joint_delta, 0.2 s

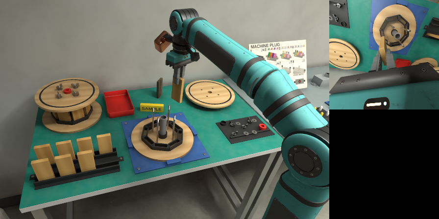R joints 8 -2 84 0 98 -12, 619 -75 282, 0 1 -100, -8 100 1, 13. Camera 38 474 728, 61 -51 -60, -61 -79 5

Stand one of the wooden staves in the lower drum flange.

R511490580498426511487
